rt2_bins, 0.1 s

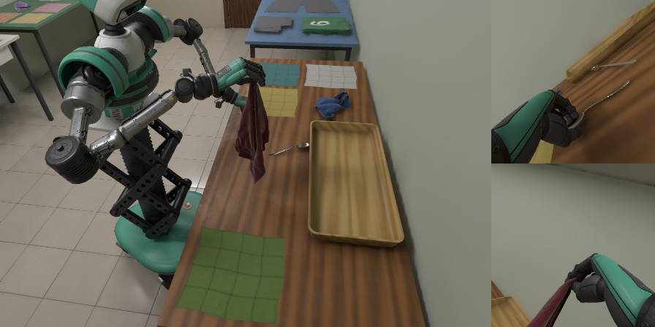R 533 -166 1222, 71 41 -57, 49 29 82, 0, tips 15 55 118, 24 53 125, 4 55 125, -12 49 122, -27 51 109. L 467 239 806, 40 -2 -91, -91 7 -40, 15, tips 15 -32 125, 21 -62 126, 4 -62 125, -12 -63 121, -27 -65 109. Base. Camera 652 -1044 1680, -14 74 -66, 99 16 -3

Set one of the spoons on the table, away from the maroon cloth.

0 128 128 128 128 128 128 255 128 128 128 128 128 128 128 128 128 128 128 128 128 128 128 128 128 128 128 128 128 214 128 128 128 128 128 128 128 128 128 128 128 128 128 128 128 128 128 128
